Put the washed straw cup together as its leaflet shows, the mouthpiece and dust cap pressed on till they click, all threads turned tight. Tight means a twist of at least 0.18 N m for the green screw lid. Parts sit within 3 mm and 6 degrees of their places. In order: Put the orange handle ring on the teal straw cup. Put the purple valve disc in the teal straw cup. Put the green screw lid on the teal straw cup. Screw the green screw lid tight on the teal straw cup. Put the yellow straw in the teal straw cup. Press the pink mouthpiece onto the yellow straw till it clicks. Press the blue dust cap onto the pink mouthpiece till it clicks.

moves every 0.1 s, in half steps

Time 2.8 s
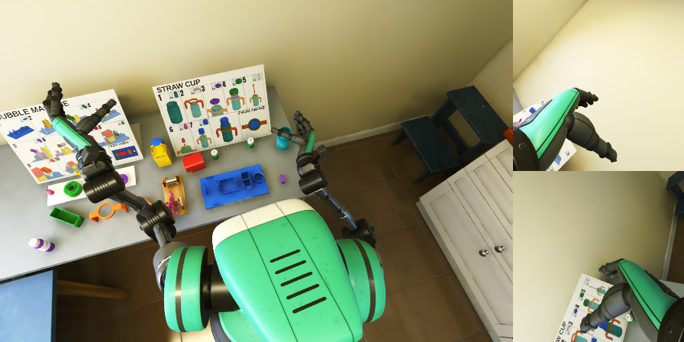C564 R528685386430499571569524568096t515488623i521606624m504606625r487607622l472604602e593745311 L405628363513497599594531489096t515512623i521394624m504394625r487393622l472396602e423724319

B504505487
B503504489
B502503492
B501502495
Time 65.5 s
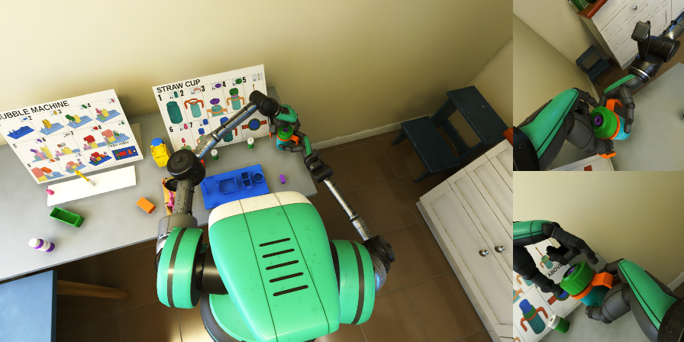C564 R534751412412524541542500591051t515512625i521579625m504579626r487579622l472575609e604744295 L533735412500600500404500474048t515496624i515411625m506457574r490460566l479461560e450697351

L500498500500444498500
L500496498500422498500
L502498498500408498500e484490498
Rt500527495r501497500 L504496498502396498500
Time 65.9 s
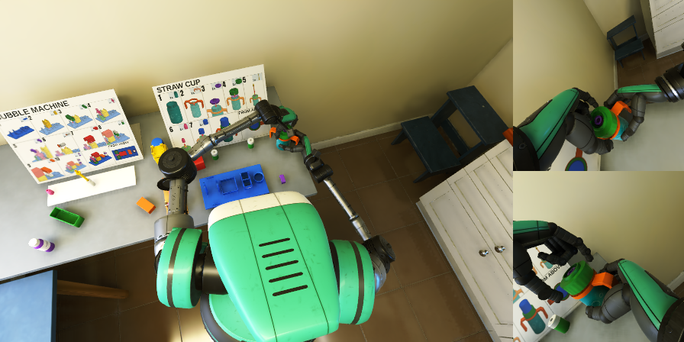C564 R534751412412524541542500591051t515512625i521579625m504579626r487579622l472575609e604744295 L533735412500600500433500426048t515496624i515411625m506457574r490460566l479461560e444694351

L504498496500388498500
L504496498500384500500
L502496500500382500500
L502498500502382500500e603480495
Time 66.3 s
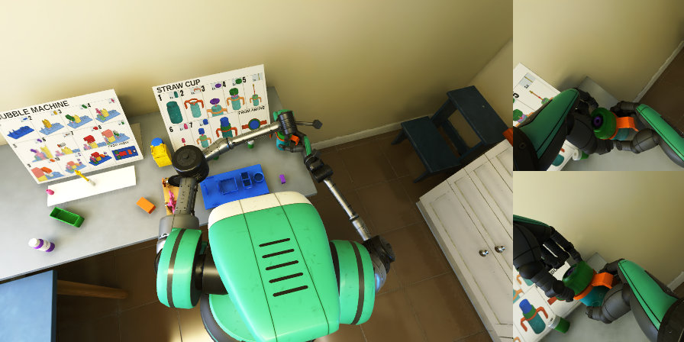C564 R534751412412524541542500591051t515512624i521579625m504579626r487579622l472575609e604744295 L533735412501600499496500400048t515496624i515411625m506457574r490460566l479461560e454692352

L502498498502384500500t500498500i500503500
L502496498502398502500t500492500i500508500
L500500496498416502500t500488500i500512500
L498500496498448502500t500491500i501509500m500500499l500500499
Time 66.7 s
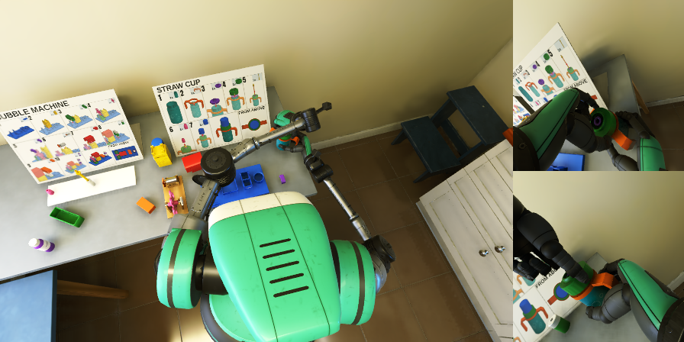C564 R534751412412524540542500591051t514512624i521578625m504579626r488579622l472575609e604744295 L534734412501600500566500425036t515488624i515418625m506457574r490460566l479461560e476690348

Lt501479498i502521498m500500497r500500498l500500497
L498502496500494502500t503466492i504535491r500500497
L500502498500500500500t503461489i504541488m500500497l501500497
L502502498498522500500t503458487i504543486m500500497r500500497l501499498e473494511
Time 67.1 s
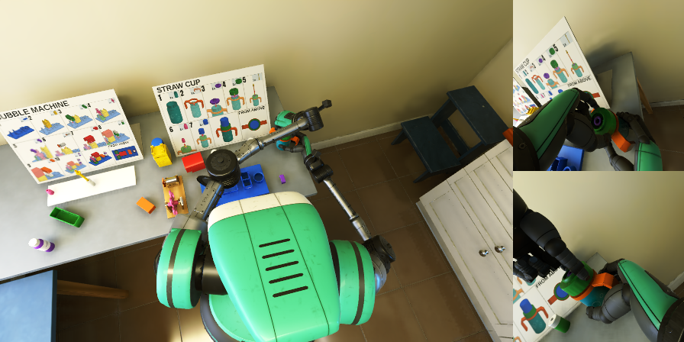C564 R534751412412524540542500591051t514512624i521578625m504579626r488579622l472575609e604744295 L534734412500600501569501428032t516485624i515419625m506457571r490460563l479461557e480690347

L500502498498550502500t503459487m500500497r500500497l501499498
Rt502528495 L498502500498580502500t502463489i504539488m500500497l500500498
L498504500498602500500t504468492i497536490m500500497r500500497l500500498
L498504500498614500500t507472494i495532492m500500497l500500498e384506513
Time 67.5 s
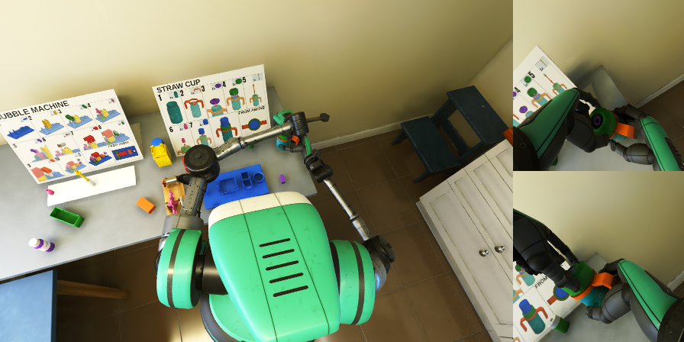C564 R534751412412524541542500591051t514512625i521578625m504579626r488579622l472575609e604744295 L534735412500600500518500402032t514485624i517419625m506457567r490460560l479460554e463690351

L498504500498616502500t507476495i498527494m500500497r500499497l500499498
L496504502500616502500t503480497i501522497m500500497l500499498
L498506502500616500500t499485498i502517498m500499498l500499498
L498506504498612498500t497486498i502515498m500499498r499499499
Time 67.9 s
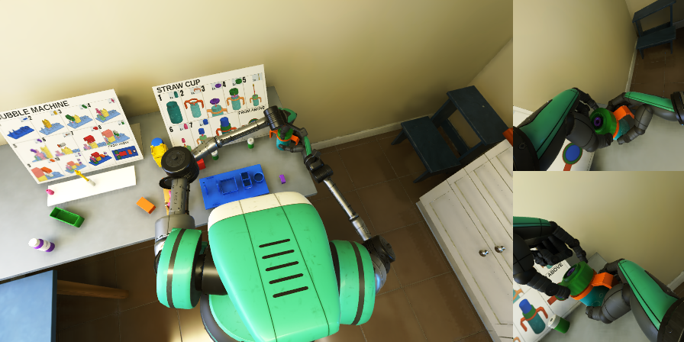C564 R534751412412524541542500591051t515512625i521578625m504579626r488579622l472575609e604744295 L534735411499600500441500419034t519487625i514420625m506456564r491459557l478459552e446692351

L498506504498606500500t497484498i502517498m500499499l500499499
L498508504500596500500t498476496i503522496r499499499
L498508504500584500500t499469493i504528494r500499499
L498508504498560498500t499484498i502514498
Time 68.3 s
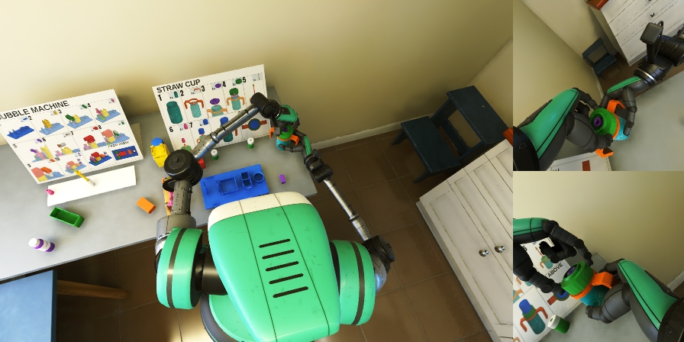C564 R534751412412524541542500591051t515513625i521579625m504579626r487579622l472575609e604744295 L533734411500600501405500470034t518487624i515421625m506455563r490458556l478458551e448697351

L500508504498530498500t500501500i499500500r500500501
Rt500526495 Li499499500r500501501
Lt499501500i499498500
Lt499501500i500498500
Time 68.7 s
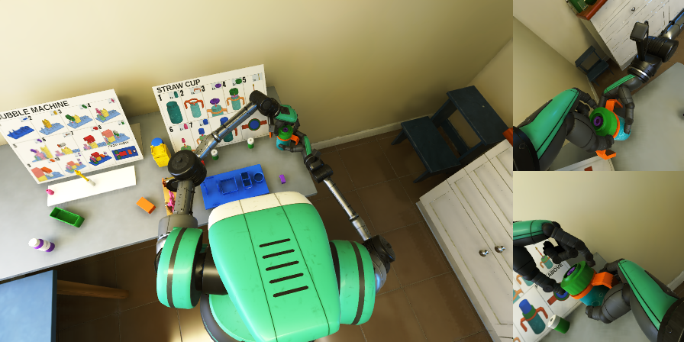C564 R534751412412524541542500591051t515513625i521579625m504579626r488579622l472575609e604744295 L533735412500600500403500477039t519491624i514418625m506455563r490459557l478458551e450698351

L500502500500500500500t499502500i500497500
Lt498507500i501491500m500501504r500500502l501502502
Lt497507500i501493500m500502507r500502503l500501503
L500498500t497504500m500501509r500501506l501502505
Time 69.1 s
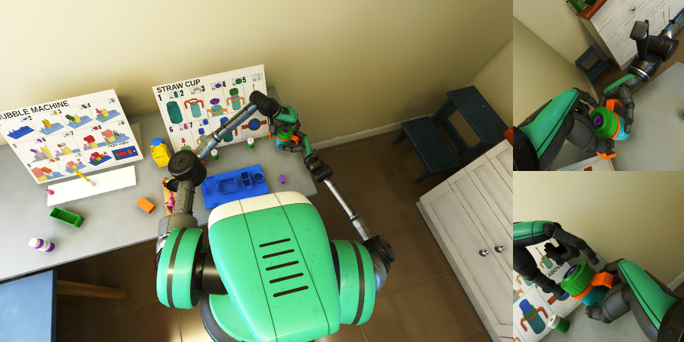C564 R534751412412524541542500591051t515513625i521579625m504579626r488579622l472575609e604744295 L533735412500600500403500477048t517497624i515411625m506457568r490460559l478459553e450698351

Lt498500500r500501504l500501503
Lm500499504r500500503l501502503
Lm500500502r500500502l500501503
Lm500500502r500500502
Lr500500502
Lr500500502l500500502
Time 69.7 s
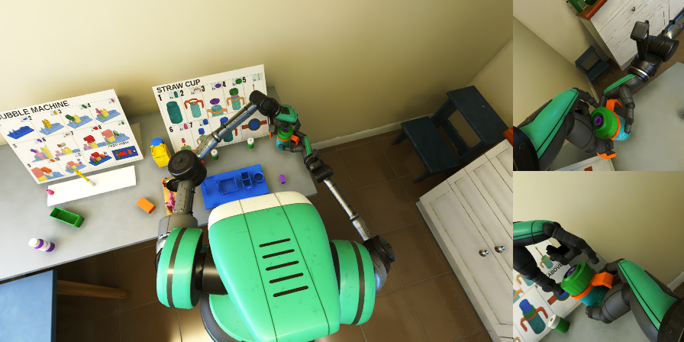C564 R534751412412524541542500591051t515513625i521579625m504579626r488579622l472575609e604744295 L533735412500600500403500477047t515496624i515410625m506457574r490460565l478461558e451698351

L500500500500496500500e494492501
L500500500500474500500
L498498500500446500500
L498496498500422498500
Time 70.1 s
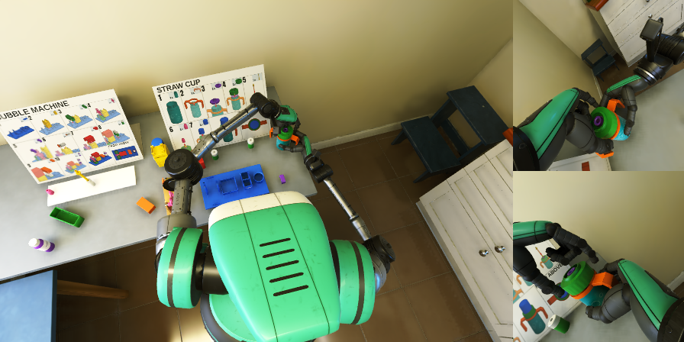C564 R534751412412524541542500591051t515513625i521579625m504579626r488579622l472575609e604744295 L533735412500600500408500460048t515496624i515410625m506457574r490460566l478461560e447696351

L500496498500408498500
L502496498500396498500
L504496498500388498500
L504496498500384498500
